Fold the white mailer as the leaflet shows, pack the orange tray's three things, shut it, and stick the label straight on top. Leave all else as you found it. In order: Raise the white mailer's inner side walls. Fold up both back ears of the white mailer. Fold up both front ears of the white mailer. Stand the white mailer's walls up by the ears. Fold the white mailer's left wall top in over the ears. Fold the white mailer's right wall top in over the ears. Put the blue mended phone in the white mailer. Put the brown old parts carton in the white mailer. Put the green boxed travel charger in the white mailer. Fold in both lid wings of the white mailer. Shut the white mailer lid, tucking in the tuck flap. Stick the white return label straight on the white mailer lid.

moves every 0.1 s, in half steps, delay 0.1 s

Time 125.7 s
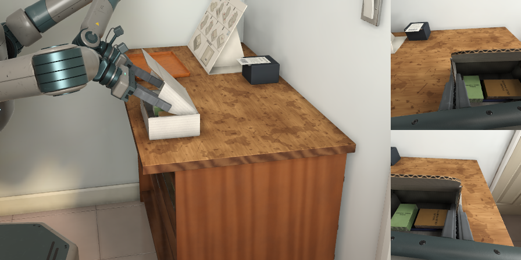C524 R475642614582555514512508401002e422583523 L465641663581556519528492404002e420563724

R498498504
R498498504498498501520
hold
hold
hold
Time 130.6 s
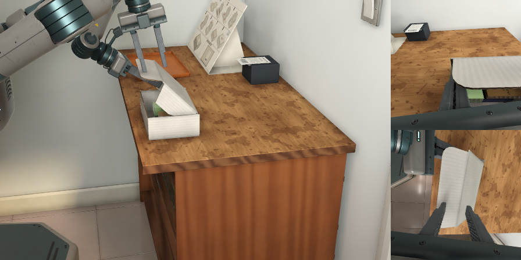C524 R464616627520598504596479520049e421559545 L465641662581555519527492404002e420563723

R498498501
hold
L498500501499500503520
hold
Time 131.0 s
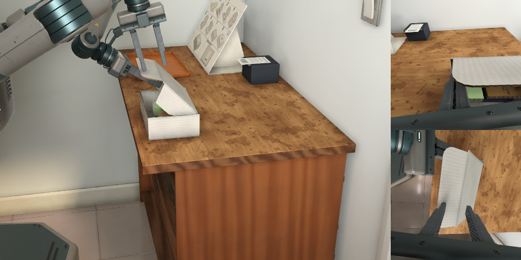C524 R464616627521598504596479520049e421559545 L465641662581555519527492404002e420563723

hold
hold
L496496500
L485488498498500508500
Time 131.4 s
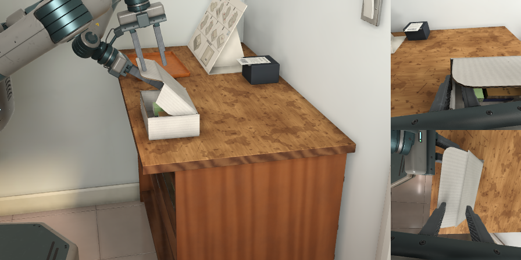C524 R464616627520598504596479520049e421559545 L465642662581556519527493404022e420563724

L470476498494502520500
L454462498491502534500
L442454502488504541500
L436448512486504545500
